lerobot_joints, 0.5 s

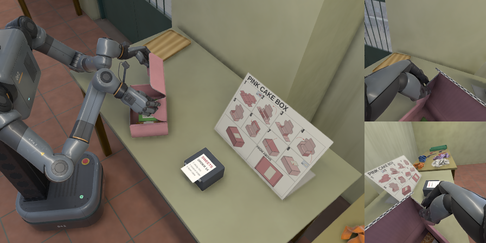R joints 39 40 -44 121 6 -100 135, 615 -122 203, 62 35 -70, 45 -89 -5, 0, tips 18 36 123, 24 54 126, 6 51 124, -13 48 120. L joints 30 18 -32 116 -14 -100 115, 614 112 203, 63 -34 -70, -44 -89 4, 0, tips 18 -39 123, 24 -57 125, 6 -53 124, -13 -50 120. Torso joints 579. Base. Camera 637 -958 1107, 6 63 -77, 99 -10 0
{"right_j1.pos": 39.3, "right_j2.pos": 40.4, "right_j3.pos": -43.8, "right_j4.pos": 121.2, "right_j5.pos": 5.7, "right_j6.pos": -100.1, "right_j7.pos": 135.2, "right_grip.pos": 0, "right_thumb_x.pos": 17.7, "right_thumb_y.pos": 36.4, "right_thumb_z.pos": 123.3, "right_index_x.pos": 24.0, "right_index_y.pos": 53.7, "right_index_z.pos": 125.9, "right_middle_x.pos": 5.6, "right_middle_y.pos": 50.8, "right_middle_z.pos": 124.4, "right_ring_x.pos": -12.6, "right_ring_y.pos": 47.7, "right_ring_z.pos": 120.1, "left_j1.pos": 29.8, "left_j2.pos": 18.2, "left_j3.pos": -32.4, "left_j4.pos": 116.2, "left_j5.pos": -14.2, "left_j6.pos": -100.3, "left_j7.pos": 115.3, "left_grip.pos": 0, "left_thumb_x.pos": 17.7, "left_thumb_y.pos": -38.7, "left_thumb_z.pos": 123.2, "left_index_x.pos": 24.4, "left_index_y.pos": -56.9, "left_index_z.pos": 125.3, "left_middle_x.pos": 5.6, "left_middle_y.pos": -53.0, "left_middle_z.pos": 124.0, "left_ring_x.pos": -12.8, "left_ring_y.pos": -49.6, "left_ring_z.pos": 120.1, "t1.pos": 578.8, "forward.pos": 0.0, "left.pos": 0.0, "turn_left.pos": 0.0}

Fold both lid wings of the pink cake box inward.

{"right_j1.pos": 30.3, "right_j2.pos": 43.1, "right_j3.pos": -54.4, "right_j4.pos": 126.2, "right_j5.pos": -15.9, "right_j6.pos": -94.5, "right_j7.pos": 148.1, "right_grip.pos": 0, "right_thumb_x.pos": 18.4, "right_thumb_y.pos": 50.0, "right_thumb_z.pos": 118.5, "right_index_x.pos": 23.1, "right_index_y.pos": 42.5, "right_index_z.pos": 121.5, "right_middle_x.pos": 5.6, "right_middle_y.pos": 48.5, "right_middle_z.pos": 123.4, "right_ring_x.pos": -12.9, "right_ring_y.pos": 46.9, "right_ring_z.pos": 119.4, "left_j1.pos": 17.5, "left_j2.pos": 23.3, "left_j3.pos": -42.3, "left_j4.pos": 122.0, "left_j5.pos": -30.6, "left_j6.pos": -89.0, "left_j7.pos": 129.2, "left_grip.pos": 0, "left_thumb_x.pos": 18.3, "left_thumb_y.pos": -49.2, "left_thumb_z.pos": 119.2, "left_index_x.pos": 23.2, "left_index_y.pos": -45.6, "left_index_z.pos": 121.7, "left_middle_x.pos": 5.6, "left_middle_y.pos": -49.6, "left_middle_z.pos": 122.3, "left_ring_x.pos": -13.1, "left_ring_y.pos": -48.7, "left_ring_z.pos": 119.4, "t1.pos": 579.3, "forward.pos": 0.0, "left.pos": 0.0, "turn_left.pos": 0.0}
